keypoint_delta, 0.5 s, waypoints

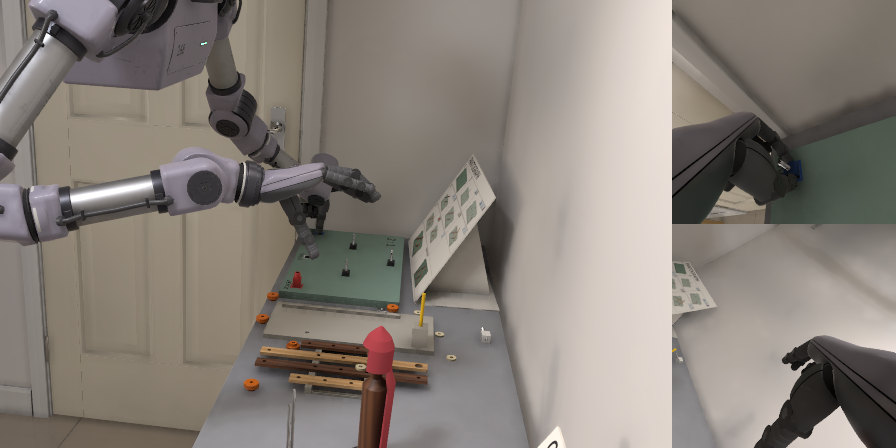R 26 344 1053, 71 71 0, 65 -64 41, 96, tips 15 -12 123, 26 105 124, 5 106 125, -16 106 122, -40 102 103. L -11 657 1956, 1 100 4, 21 3 -98, 4, tips 15 -32 124, 21 -59 125, 5 -45 63, -12 -43 56, -28 -40 51. Base. Camera 690, 2 31 95, 100 -6 0

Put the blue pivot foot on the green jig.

R500500500i500500500m500500500r500500500 L500500500501500496499500505t500502500i500498500m500500500r500500500l500500500
